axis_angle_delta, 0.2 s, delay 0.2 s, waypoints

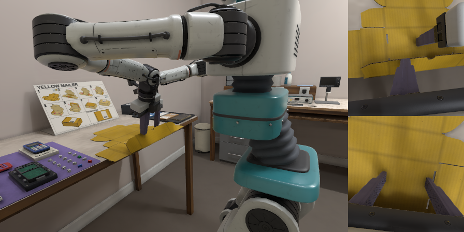R 507 4 16, 14 1 -99, 5 -100 0, 90. L 440 107 64, 39 -20 -90, 6 -97 24, 0. Base. Camera -99 616 300, 58 -78 -23, -81 -59 -4

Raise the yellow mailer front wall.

right position: -0.1 -0.1 -1.3; rotation: -0.01 0.43 0.90 0.9; gripper: 9.0
left position: 4.3 4.3 2.0; rotation: 0.09 0.97 -0.21 9.1; gripper: 4.0
base: 0.0 0.0 0.0
